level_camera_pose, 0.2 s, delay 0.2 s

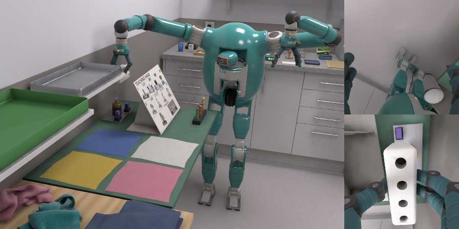R -258 500 1932, -1 100 1, -96 -1 27, 26, tips 0 -21 145, 12 22 146, -12 22 146. L 607 422 1869, 0 100 0, -96 0 -27, 126, tips 0 75 145, 12 -74 147, -12 -74 147. Base. Camera 776, 1 36 93, 100 -3 0
R436625733499600501404499527026t500500500i500500500m500500500 L652606717500600500404500473126t500500500i500500500m500500500 B500500500

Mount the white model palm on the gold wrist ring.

R434632733499600501404499527011t500527487i500478492m500476491
